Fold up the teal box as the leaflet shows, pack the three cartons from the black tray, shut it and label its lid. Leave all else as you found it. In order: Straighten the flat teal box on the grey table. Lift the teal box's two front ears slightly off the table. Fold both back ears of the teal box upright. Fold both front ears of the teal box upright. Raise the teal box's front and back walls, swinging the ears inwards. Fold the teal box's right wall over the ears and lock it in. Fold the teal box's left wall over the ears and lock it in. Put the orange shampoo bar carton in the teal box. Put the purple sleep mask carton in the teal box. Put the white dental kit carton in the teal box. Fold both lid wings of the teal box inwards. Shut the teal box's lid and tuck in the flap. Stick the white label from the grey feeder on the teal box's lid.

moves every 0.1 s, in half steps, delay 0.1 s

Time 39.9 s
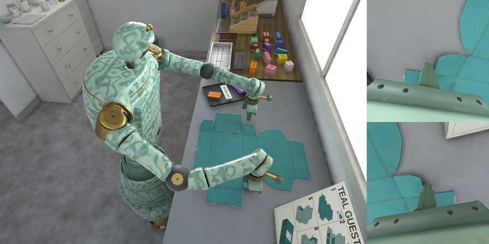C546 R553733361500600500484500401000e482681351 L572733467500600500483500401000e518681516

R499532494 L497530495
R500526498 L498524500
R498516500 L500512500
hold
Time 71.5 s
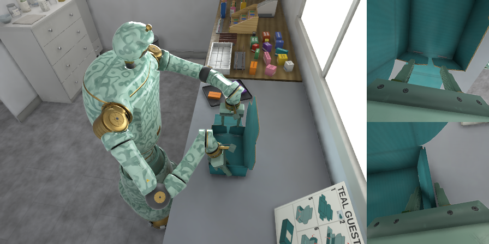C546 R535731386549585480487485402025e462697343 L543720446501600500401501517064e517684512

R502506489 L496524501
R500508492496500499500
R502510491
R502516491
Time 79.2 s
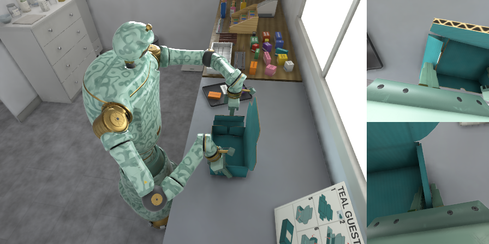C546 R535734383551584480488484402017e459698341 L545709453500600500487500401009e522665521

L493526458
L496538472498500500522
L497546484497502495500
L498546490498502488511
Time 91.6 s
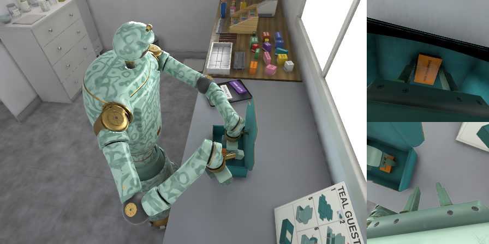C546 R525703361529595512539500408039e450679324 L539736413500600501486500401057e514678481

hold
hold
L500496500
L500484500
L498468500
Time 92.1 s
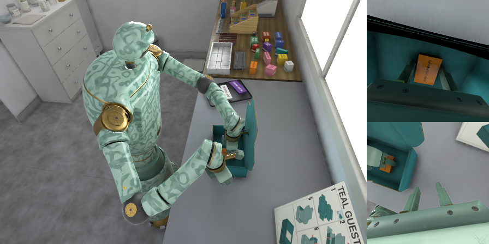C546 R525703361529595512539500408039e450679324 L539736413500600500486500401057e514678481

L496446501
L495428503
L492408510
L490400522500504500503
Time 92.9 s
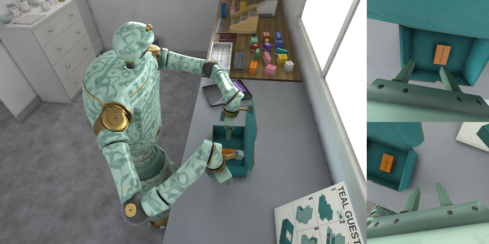C546 R525703361529595512539500408039e450679324 L539711430501600500475500403063e522666497

L507502642502528502500e491518631
L509504641502528502500e481514625
L517506639502528502500e470514619
L525508640500530502500e462514610
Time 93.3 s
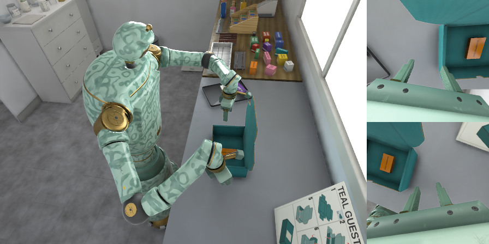C546 R525703361529595512539500408039e450679324 L541712460501600499457500410066e520670525

L533510636500532502500e457514597
L538510633502532502500e455514585
L543510634502532500500e454512573
L547512633502534500500e454510563
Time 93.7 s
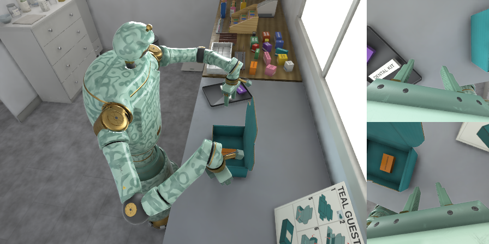C546 R525703361529595512539500408039e450679324 L549714489500600500437499422066e511673547

L546512631502534500500e458510552
L548512631502534500500
L548512633500534500500
L548510629500532498500
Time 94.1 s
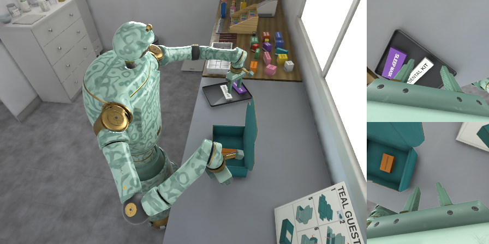C546 R525703361529595512539500408039e450679324 L559716517499600500419499441066e503676558

L540508612502528498500
L534508593502524498500
L527506572502518498500
L519506553502514500500
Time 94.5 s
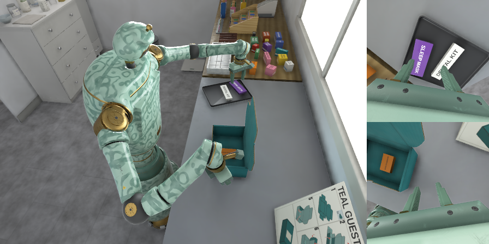C546 R525703361529595512539500408039e450679324 L567718540500600499409499458066e499676562

L510502529
hold
L500500500502500498500
L498500500
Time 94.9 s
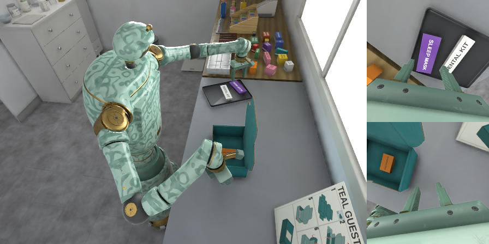C546 R525703361529595512539500408039e450679324 L569719545499600500407499463066e500676561

hold
L500500500
L500510498
L500522498
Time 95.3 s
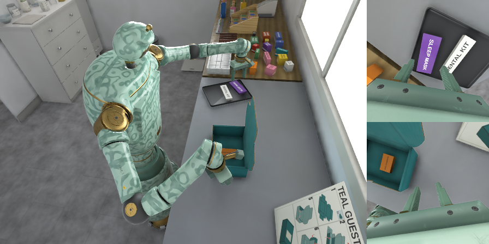C546 R525703361529595512539500408039e450679324 L569719545500600500407500463066e499676562

L502540500
L502552500e497530486
L500554500
L500546500
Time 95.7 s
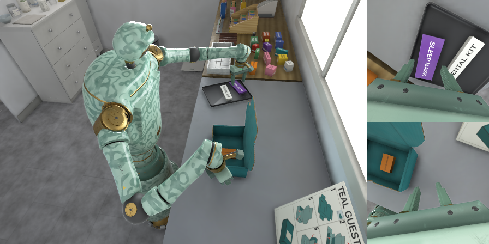C546 R525703361529595512539500408039e450679324 L569729545500600500407500463066e499680560

L500534500
L498522500500500500491
L498512500
hold
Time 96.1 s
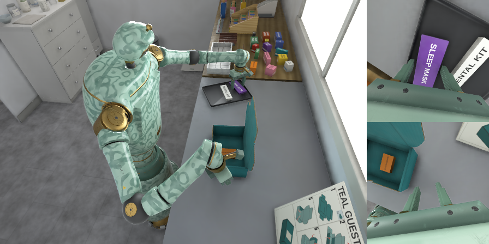C546 R525703361529595512539500408039e450679324 L569735545500600500407500463057e498684558

L500500500
L500500500500500500494
hold
L498498500
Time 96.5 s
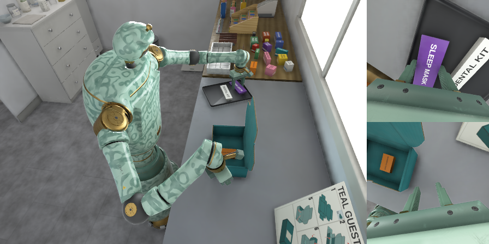C546 R525703361529595512539500408039e450679324 L569736545500600500407500463054e498684558

L498490500
L498478500
L500460500
L498450500
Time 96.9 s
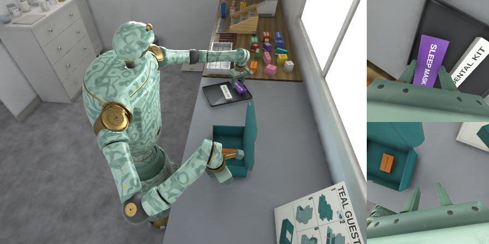C546 R525703361529595512539500408039e450679324 L569733545500600500407500463054e498683558

L498456500
L498470500
L500484500
hold
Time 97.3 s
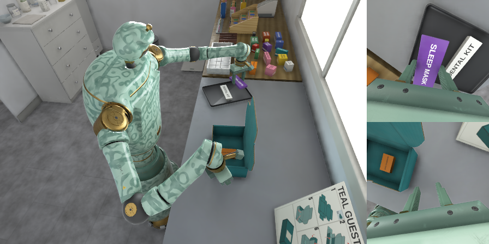C546 R525703361529595512539500408039e450679324 L569725545500600500407500463054e499679560

hold
L492496479500492500500
L481492459500484500500
L471488441500474500500
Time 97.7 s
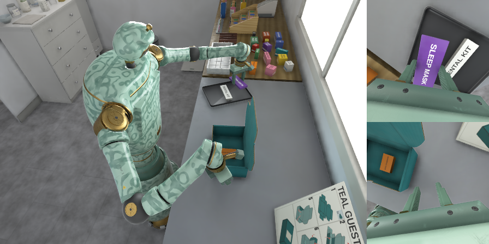C546 R525703361529595512539500408039e450679324 L568724542500600500409500459054e499679560

L465484423500466500500
L457482403500458500500
L450480388498452500500
L447478382498450502500
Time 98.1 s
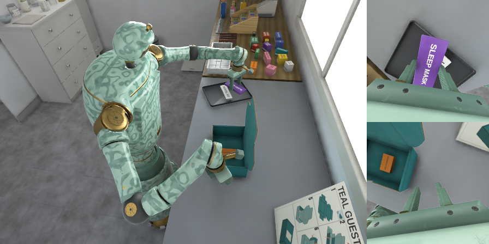C546 R525703361529595512539500408039e450679324 L560721524501600501423501436054e499678561

L448476380498448502500e531490471
L448476378498448502500e537490462
L448478378500448500500e541484454
L450478378500450500500e547480443
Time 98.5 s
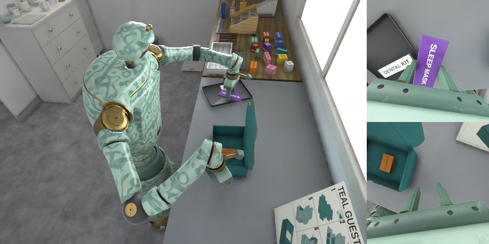C546 R525703361529595512539500408039e450679324 L549716498500600501453500412054e505675556

L456480377498456502500e549480430
L465484372498464502500e549484414
L472486369498474500500e546486400
L484492368500486500500e540492391
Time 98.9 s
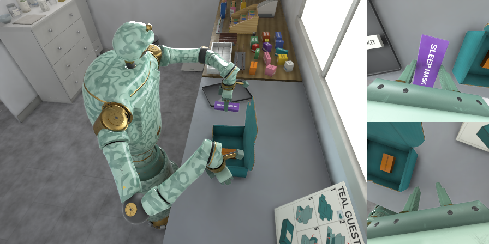C546 R525703361529595512539500408039e450679324 L541713471499600501481500402054e515671541

L495496368500494500500e532494381
L499500367498498498500e519498377
L502502373e507502380
L501524400498500498500
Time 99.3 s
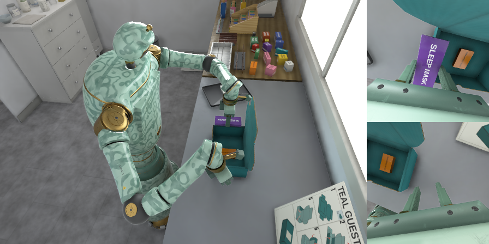C546 R525703361529595512539500408039e450679324 L539712443499600501486501401054e522669516

L504550434
L506568468
L504574489
L502572500
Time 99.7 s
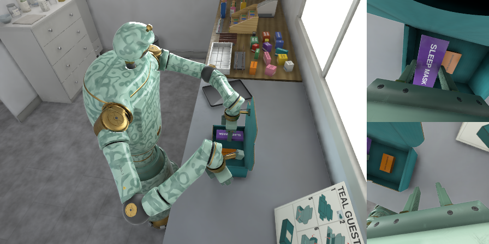C546 R525703361529595512539500408039e450679324 L540724431499600501487500401054e520675500

L500560502
L500542500
L500526500500500500507
L500514502
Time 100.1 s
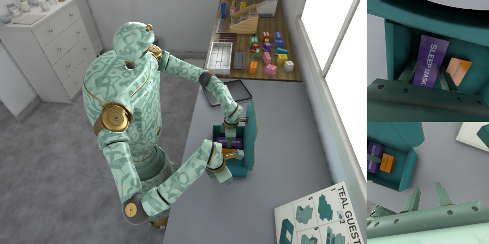C546 R525703361529595512539500408039e450679324 L540735431500600500486500401054e517683500

L500504502
hold
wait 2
L498496500
L498484500
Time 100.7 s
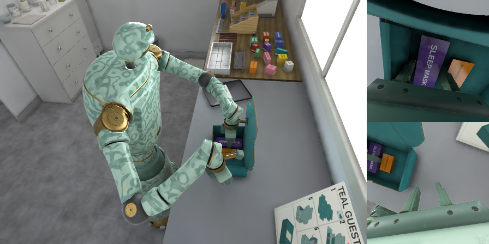C546 R525703361529595512539500408039e450679324 L540736431499600500486500401061e517684499

L498470500e504490501
L498450500
L494430501
L491410506
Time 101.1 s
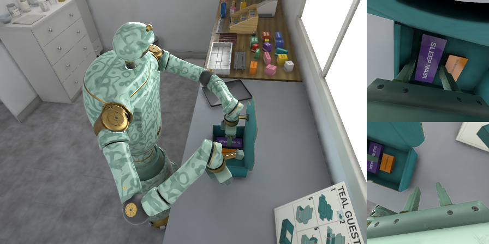C546 R525703361529595512539500408039e450679324 L540728431500600500486500401061e518681500

L489404517500506500497
L496432560500520500500e514464558
L504468605500536500500e502496598
L510494633500544502500e490514619
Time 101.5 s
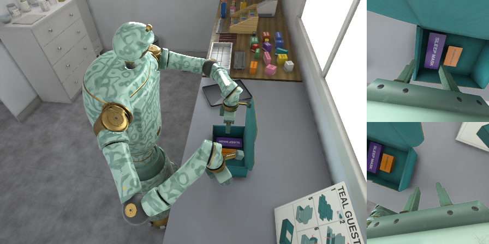C546 R525703361529595512539500408039e450679324 L539712439501600500477500403058e522670506

L511502639500546502497e479518621
L510508637502548502500e467522615
L510510635502548502500e458520609
L513512638502550502500e450520604
